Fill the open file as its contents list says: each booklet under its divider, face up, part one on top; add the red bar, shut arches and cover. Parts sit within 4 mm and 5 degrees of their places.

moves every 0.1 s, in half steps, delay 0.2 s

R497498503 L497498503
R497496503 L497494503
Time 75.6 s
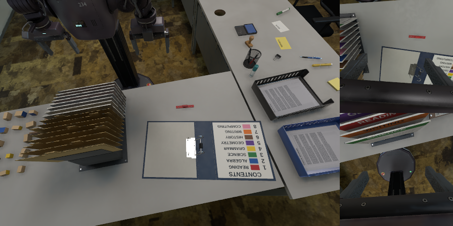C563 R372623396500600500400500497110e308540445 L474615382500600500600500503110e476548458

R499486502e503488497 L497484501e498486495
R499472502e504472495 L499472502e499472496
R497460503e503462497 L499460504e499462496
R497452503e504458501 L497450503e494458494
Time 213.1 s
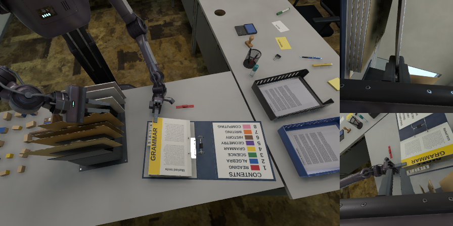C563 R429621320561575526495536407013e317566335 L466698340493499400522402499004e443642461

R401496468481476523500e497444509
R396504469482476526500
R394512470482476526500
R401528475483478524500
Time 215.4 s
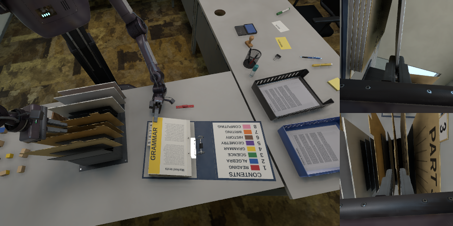C563 R390639310528594520517516403013e308557337 L466698341492499400522402500006e443641460

R497530508e510510497 L497498501498500499540
R498516506 L497496501498500499532
R499504504 L499496504
hold
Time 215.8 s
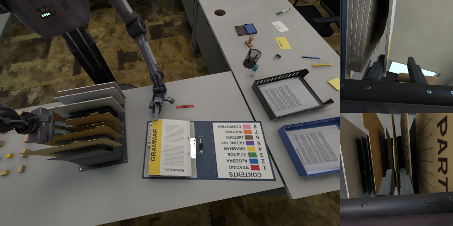C563 R390644311528594520517516403013e308559336 L466698340492498400522402501057e443641459

R499498504500500500487
hold
hold
R499498502
hold
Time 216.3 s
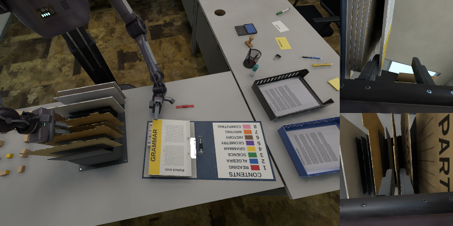C563 R390645311528594520517516403005e308559336 L466698341492498400521402501060e443641460

hold
R499494502 L497498503
R502474501 L483498511500506500500
R507450498 L468496518500514500500
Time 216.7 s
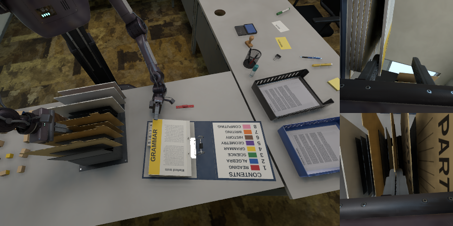C563 R390644311528594520517516403001e308559336 L466698341492498400521402501060e443641460

R516424497499500496500 L459496526500520500500
R528406499501500492500 L458496534500520500500
R539400499502502488500 L470484547498512499500
R550402497503502486500e531466507 L486468561497504503466
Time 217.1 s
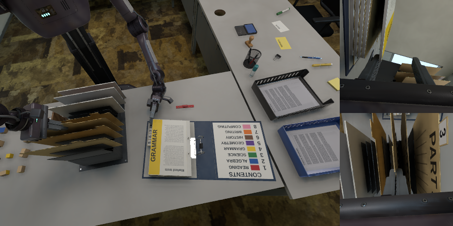C563 R394629310531593520517516403001e309554337 L458697345480498402521402498060e445640464

R558404498504502484500e538468507 L499448568493492508500
R561406501502502482500e536474507 L506430566488484510500
R563408502502504482500 L509420563485478512500e445504588
R564408500501506479500 L510414561482476515500
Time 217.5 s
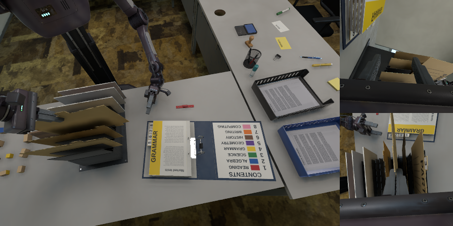C563 R406608309542588522518516403001e315547339 L457687359484492402526403503060e441640484

R563410502499506478500 L512412562482474515500
R563408503497506478500 L512412562482472515500
R561406507497508478500 L511414564482472515500
R560406511495510477500 L513414564482474515500
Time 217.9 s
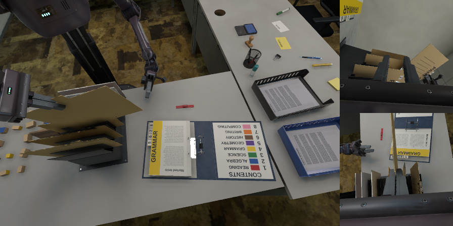C563 R423586310558579519515513402001e320544341 L459666374507479403534409523026e426639501

R560412517495514477500 L512418562482474515500
R561426524498520476500 L509424557484476515500
R557466529506526479500e493520491 L507440545488482510500
R552508532513528481500 L506458532491488507500
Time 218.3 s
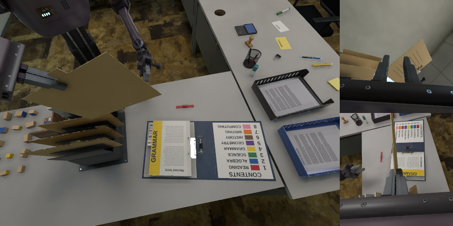C563 R436569314572568510504509401001e322543341 L462649387527470409538416539026e410634512

R549544535519528483500 L505480517494492504500
R545564533522526487500 L501494504
R543578535526524488500
R540584538527524489500
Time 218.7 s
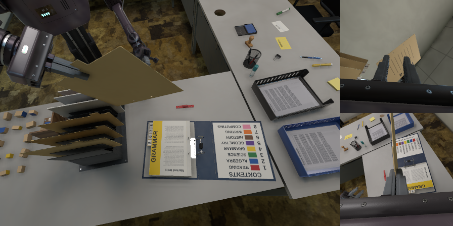C563 R446577320580560504488522403001e320553337 L462646390532468411538418543026e404632514

R537586539527522489500e510562491
R539586540526522488500
R538588541527522489500
R540586542527522489500
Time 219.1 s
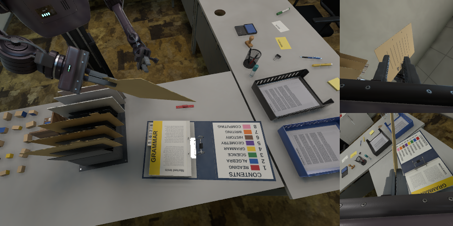C563 R456599329585552500472545415001e322568335 L462646390532467411538418543026e404632514

R542584543527520489500
R543582547527520489500e535564510
R544578550526522488500
R545574552526522488500
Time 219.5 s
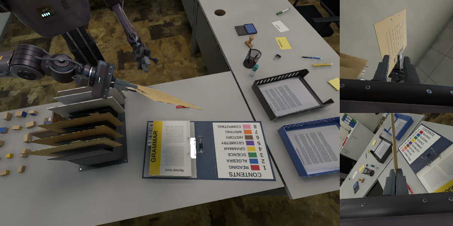C563 R465616337589546497465562430001e328583336 L463646389532468411538418543026e404632514

R544566554526522488500
R542556554524520487500e543558528
R536542547519516490500
R524526534513510494500
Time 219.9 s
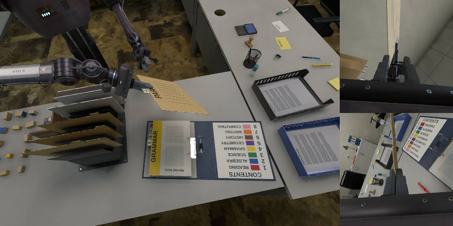C563 R476632350591539490461579452001e336598342 L463646390532467411538419543026e404632514

R510510519508504496500
hold
hold
hold
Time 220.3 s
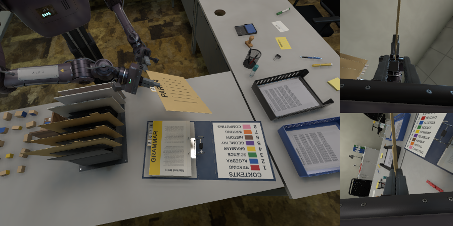C563 R479635353592538488461582457001e340602345 L463646390532467411538419543026e404632514

hold
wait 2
L496500501
hold
hold
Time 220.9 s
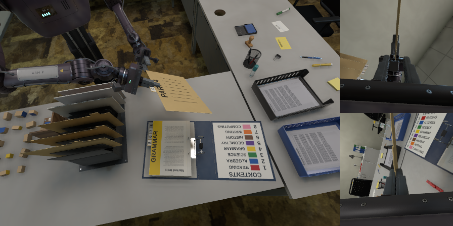C563 R479635353592538489461581457001e340602345 L462646390532468411538419543026e404632514

hold
L504492484
L510484467
L514482456
L514482454
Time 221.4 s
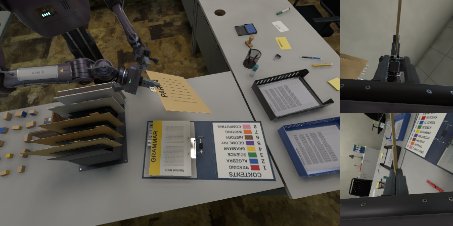C563 R479634353592538489461581457001e340602345 L463645387532467411538419544026e406634511

L510482459
L507484469
L504492482
L499496496
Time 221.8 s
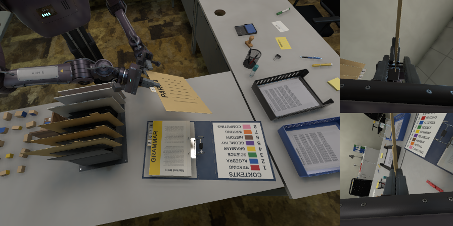C563 R479635353592538489461581457001e340602345 L467641377532467411538419544026e409639505

hold
L497498501500500500474
R497498501
hold
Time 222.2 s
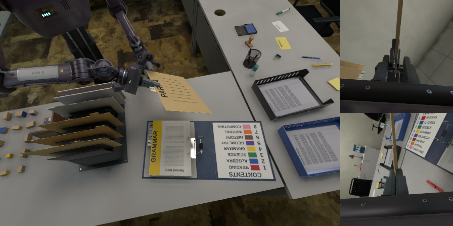C563 R479634353592538489461581457001e340602345 L467641376532467411539419544026e410639504

hold
hold
hold
R497498501498502499521
